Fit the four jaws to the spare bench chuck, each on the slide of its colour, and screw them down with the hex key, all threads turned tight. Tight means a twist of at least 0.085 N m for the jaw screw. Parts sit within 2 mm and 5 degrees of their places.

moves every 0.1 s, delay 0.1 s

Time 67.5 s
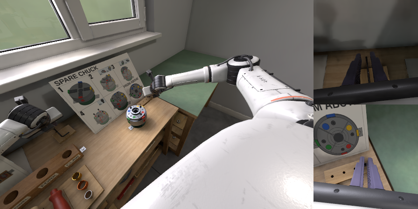C545 R488622397473576559591500542009e575545339 L365617332446577535554500584024e391568234

R501476497500497499500e504485500
R500460489501492496500
R498451478503485491500
R491457465505477486500
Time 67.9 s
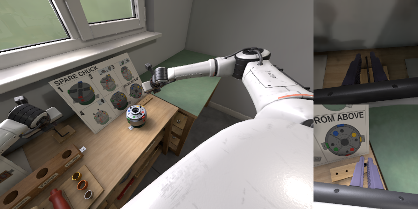C545 R488609394471577557586495550009e577540339 L365617332446577535554500584024e391568234

R484470456507470482500
R480482453510466481500
R480489454510465481500e489485502
R481492456509465482500e488484502
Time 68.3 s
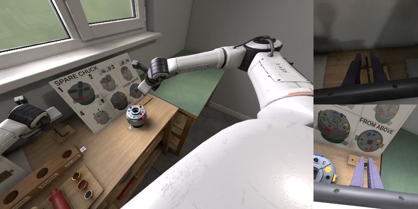C545 R481597375466578553551468580009e578532338 L365617332446577535554500584024e391568234

R482493456505464484500e491486501
R483496456497465490500e499488498
R485499457488467495500e506494497
R487501460480470501500e509506498
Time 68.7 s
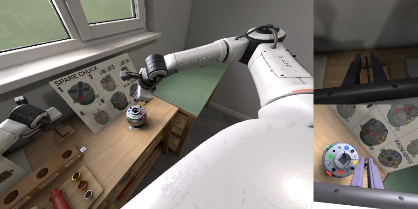C545 R473594356458584535497461592009e575525339 L365617332446577535554500584024e391567234

R487501462474473505500 L500499500
R489502467473475509500
R490502473475478511500
R494507484483486509500
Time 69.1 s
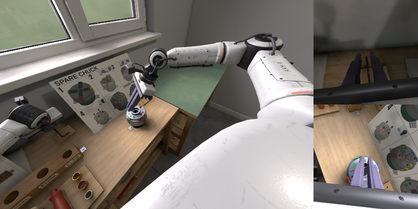C545 R468595340447583484461492592009e577531338 L365618332446577535554500584024e391568234

R497511493492493506500
R499508498
R500503500
hold
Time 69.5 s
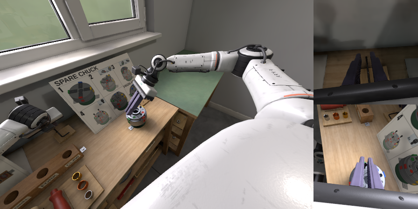C545 R467598337443576469452500588009e577538339 L365618332446577535554500584024e391568234

hold
R500505500499500499500
R500510500499499499500
R500511501
R500509500
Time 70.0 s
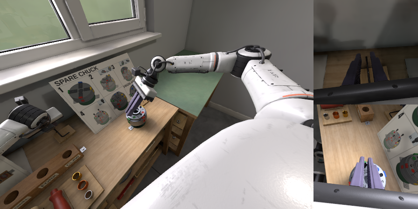C545 R467601337444577469452501588009e576539339 L365618332446577535554500584024e391568234

R500506500
hold
hold
R500501501500500500510
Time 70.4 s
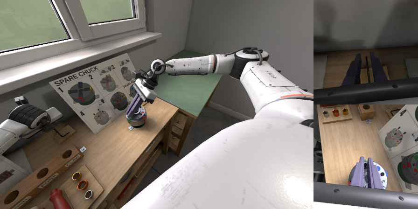C545 R467603337444577468451501587009e576540339 L365618332446577535554500584024e391568234

R500501501500500500509
hold
hold
hold
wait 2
